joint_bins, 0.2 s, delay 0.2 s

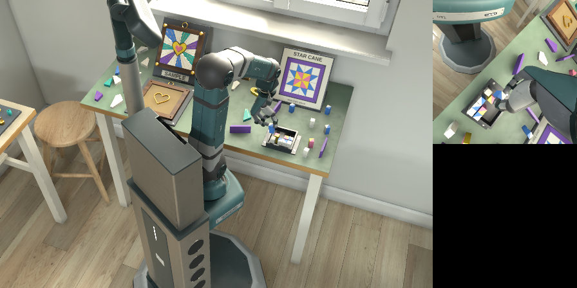R joints -14 0 129 50 -105, 392 47 860, 30 -52 -80, -38 70 -60, 1, tips 20 34 124, 18 59 109, 6 40 64. Torso joints 468. Base. Camera -520 -737 2108, 42 51 -75, 76 -64 0

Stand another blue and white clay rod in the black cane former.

128 130 132 120 126 0 128 128 128 128 128 128 128 128 128 128 128 128 128
